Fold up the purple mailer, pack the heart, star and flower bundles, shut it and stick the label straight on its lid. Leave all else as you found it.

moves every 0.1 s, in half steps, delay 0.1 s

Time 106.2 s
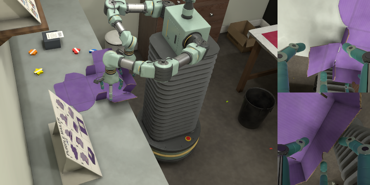C545 R499836625501600500593500537077t500454647i540523647m460523647e471755686 L475814560501600500412500547094t500555646i548473647m452472646e542747534

R432534485492500486500 L419522534500516503500
R428528483492500486500 L419522534498518501500
R431528483492500486500 L418522533500518500500
R448526486493500490500 L418524533500518500500
R470526492 L421522530501516502500
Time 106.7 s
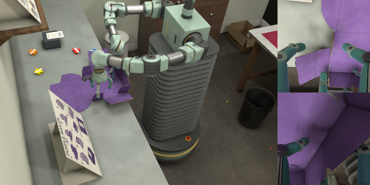C545 R486843621511599495592492537077t500454647i540523647m460523647e470765692 L457819566501600500418501558094t500555646i548473647m452472646e526752550

R488524497 L443516524500512503500
R497522500
Ri499499500
R504518502
Rt500497501
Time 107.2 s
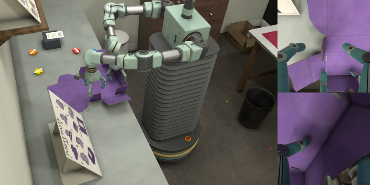C545 R484845621510599492593494537075t500456646i540523647m460523647e470766692 L450821569500600500422500562094t500555646i548473647m452472646e520755559

Rt500496501
hold
Rt500494502
hold
Rt500493502i499499499
Rt500492502
L503498498
Rt500491502
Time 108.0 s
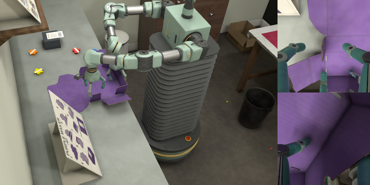C545 R483845621509599492593495537074t500457646i539523646m460523647e470766692 L450821569500600500422500562094t500555646i548473647m452472646e520755559

hold
Rt500490502
Ri501500501
Rt500490502
Rt500489502
L506514501
L512542503500498500500
Rt500488501 L520570503
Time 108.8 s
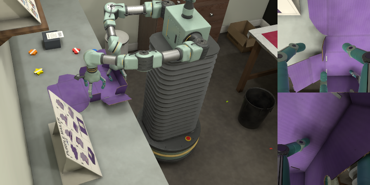C545 R484845621509599492593495537075t500456647i540523647m460523647e470766692 L450822569500600500422500562094t500555646i548473647m452472646e520755559

L524588502500496500500
Rt500488501 L524580502500496500500
Rt500488501 L517554503
hold
Rt500487502
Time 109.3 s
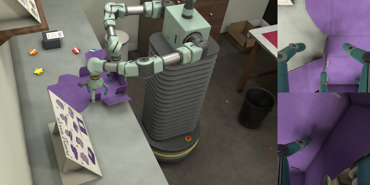C545 R484845621509599492593495537075t500455646i540523647m460523647e470766692 L454835569500600500420500560094t500555646i548473647m452472646e522763555

hold
hold
Rt500487501
hold
hold
L500500500
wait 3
Lt500490500i491505500
Lt500478501i486508501
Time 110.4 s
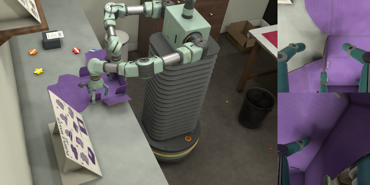C545 R484845621509599492593495537076t500455646i540523647m460523647e470766692 L454836569500600500420500560094t500555646i547473647m452472646e522763555

Lt500483503i488507502
Lt500483502i485508499
Rt500488502 Lt500482500i485509498
Lt500479498i484509497
Lt500479496i486508497
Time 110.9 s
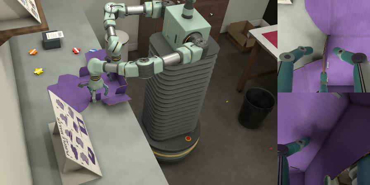C545 R484845621509599492593495537076t500455646i540523647m460523647e470766692 L454836569500600500420500560064t500530649i529483647m452472646e522763555

Rt500488501 Lt500479494i487507497
Lt500483494i487507496
Li488507496
Lt500493497i488507496
Lt500491495i488508495
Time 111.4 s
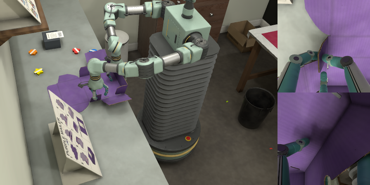C545 R484845621509599492593495537075t500455646i540523647m460523647e470766692 L454836569500600500420500560032t500503643i511492644m452472646e522763555

Lt500489495i488509494
Ri500501500 Lt500487495
Lt500488495i491508498
Lt500483489i485512489
Rt500489502 Lt500483486
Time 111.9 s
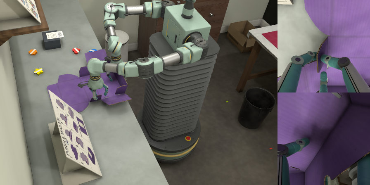C545 R484845621509599492593495537076t500455646i540524647m460523647e470766692 L454836569500600500420500560031t500499643i511490647m452472646e522763555

Lt500484487i485514487
Lt500486488
Ri500499500 Lt500486489i486516488
Ri500499500
Ri500499499
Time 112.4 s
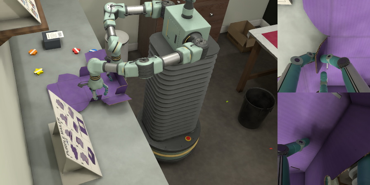C545 R484845621509599492593495537075t500456646i540524647m460523647e470766692 L453836570499600500420499560032t500499643i510488645m452472646e522763555

Ri500499499
hold
Rt500488501
Ri501500500
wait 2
Ri500500501 L523494511498502504500
L540488525496502508500
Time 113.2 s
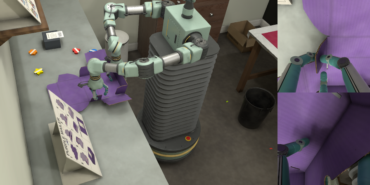C545 R484845621509599492593495537075t500455646i540523646m460523647e470766692 L453836570499600500420499560032t500499643i510488645m452472646e522763555

L551486537494498512500
L555490542493492515500
Rt500488502 L551498542493484515500
L549506544493474515500
L545514544492466513500
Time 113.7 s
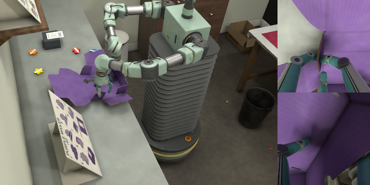C545 R484845621509599492593495538075t500456646i540523647m460523647e470766692 L460833574491599496419495559032t500498642i510489644m452472646e527760547

L542520544491458514500
L535526541491454514500
L531532539491450514500
Rm500499500 L527536537489448513500
L522540534488450511500
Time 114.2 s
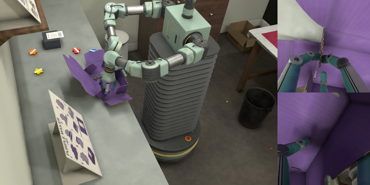C545 R484845621509599492593495538075t500455646i540523647m460523647e470766692 L466835581483598486408489537032t500498642i511490644m452472646e528760546

L516538525491464509500
L510536517494478505500
L509532509497490502500
L506530505498496501500
hold
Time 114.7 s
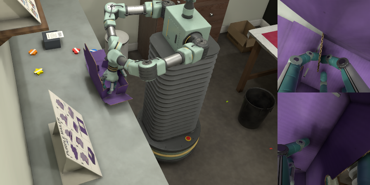C545 R484845621509599492593495538075t500455646i540523647m460523647e470766692 L469841586481595476403485516034t500497641i511489644m452472646e525763550

hold
L503520500
hold
hold
R503478515
R506440525t500490502
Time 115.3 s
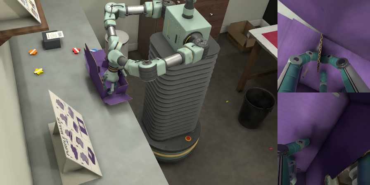C545 R484845621509599492593495538076t500455646i540523647m460523647e470767692 L469842586480595476403484516033t500497641i512489644m453472646e525764550

R507414534
R512402533t500507499i492496499m508496499
R514406532t500522496i478487494m522488494
R507412534502502499500t500504499i501501500m499501500
R480416547498516501500t500501500i505503501m495503501
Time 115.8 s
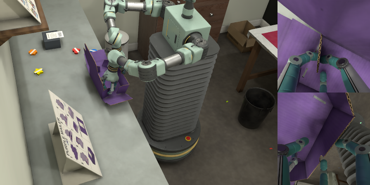C545 R486831626511599493592492538055t500458646i528516644m472516644e469758698 L469842586481595476403484516034t500497641i512489644m454472646e525764550

R445420564496532505500t500494501i513508503m487507503
R422426579495548506500t500499500
R411434589494556505500i503502500m497502500
R413448598493564500500
R418462602491570494500
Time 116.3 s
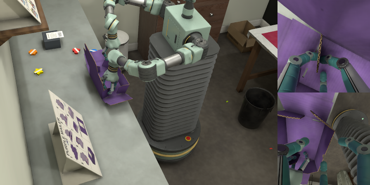C545 R475816639506599488599496515076t500454647i539523647m460523647e471749713 L469842586481595476403484516034t500496641i512488644m453472646e525764550

R420472605489574491500e531506624
R424478607487576489500
R424480607487576489500
R429482606487578489500
R445496594486576488500
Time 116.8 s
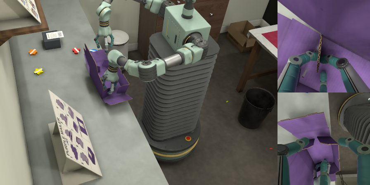C545 R460811659504597478594489468076t500454647i540523647m460523647e476750737 L469842586481595476403484516033t500497641i512489644m454472646e525764550

R468512582485576483500
R489528570483574480500
R501538563482574479500
R507542561482572479500
R508544559482572479500
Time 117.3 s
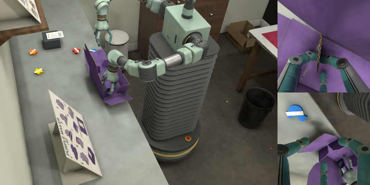C545 R454815673501594467566474429076t500454647i540523647m460523647e485757754 L469842586481595476403484515034t500496641i512489644m454472646e525764550

R509552553483566480500
R509564543485558483500
R511592522491540487500
R511610502494524492500e505542504
R510592493e495532494
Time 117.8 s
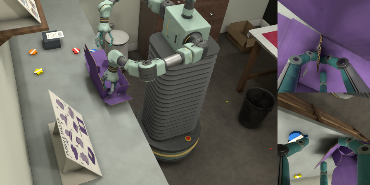C545 R456829682497591458530460413076t500454647i540523647m460523647e494767766 L469842586481595476403484515034t500496641i512489644m454472646e525764550

Re494518492
R505524496
hold
hold
hold
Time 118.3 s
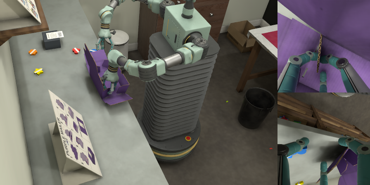C545 R456837681497590457528460413076t500454647i540523647m460523647e493769766 L469842586481595476403484515033t500497641i512489644m454472646e525764550

hold
hold
R499498496
hold
R500498493
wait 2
R502498499
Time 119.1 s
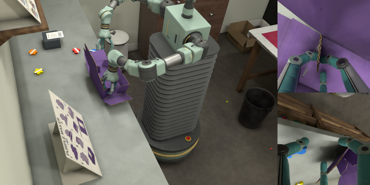C545 R456837680497590457528460413076t500454647i540523647m460523647e493769765 L469842586481595476403484515034t500496641i512489644m454472646e525764550

hold
hold
R508500470503498500500 L506518498
R516498441502496503500 L508518497497498500500
R531494423491498504500
R544490424474502504500 L509518496499496498500
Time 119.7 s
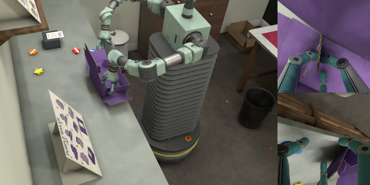C545 R457837676497591458529461413076t500454647i540523647m460523647e491770763 L469842586481595476402484515032t500497641i512489644m454472645e525764550

R552484432459508505500
R556484437453510507500
R556488437467518512500
R555496433485526516500
R551500431499534518500
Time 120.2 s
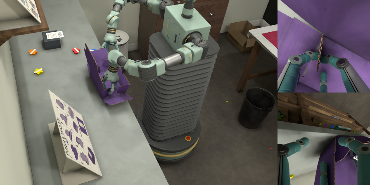C545 R466835663489579440526444421076t500454647i540523647m460523647e493774764 L470842586481595476402484514032t500497641i512490644m454473645e525764550

R546502427504536519500e463576428
R522494435500528517500e474586437
R494488448495514514500e488580457
R468480459489500513500m501501500e501556477
R455478466488488511500e502532489
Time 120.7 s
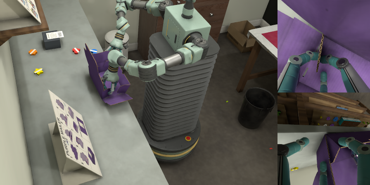C545 R470835651471577443519446418076t500454647i540522647m460521646e488788755 L470842586481595476402484514033t500497641i512489644m454473645e525764550

R459478468492474516500m500502500
R472480468496460522500m500503500
R483482470500448530500
R492482469501442536500i498502500
R495486469504440526500m497508501
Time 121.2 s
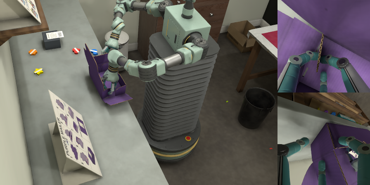C545 R464832646475572435541447426073t500454647i542522647m462514645e488789754 L470842586481595476402484513032t500497641i512490644m454473645e525764550

R498492467511442512500i497501500m495512502
R500498466516444498500m494517503
R500500466521446492500i497499500m493518503
R499504471525450487500i496499500m495516502e453460432
R499506478533456484500m499513501
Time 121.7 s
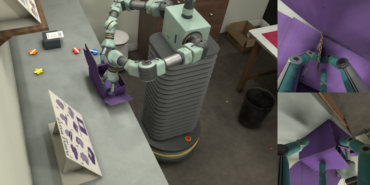C545 R464831641494575434568455442080t500454647i541524647m457523647e484784749 L470842586481595476402484514032t500497641i512490644m454473645e525764549

R500508483540460483500m502508500
R499508486543462484500m503504500
R502508489533458488500i496498500m505501500
R502508496518452494500i496498499m506500500
R504508502502446499500i496497499m507498500
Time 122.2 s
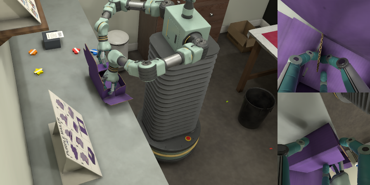C545 R464832639517587454578460453083t500454647i540525647m456533647e475776735 L470842586481595476402484514032t500497641i513490644m454473645e525764550

R505508506491442501500m508496500
R506510508487442502500i498496500m508494500
R505510506485442503500m507493499
R492508496487454517500m507492499
R473506480487472534500i500499500m506493499
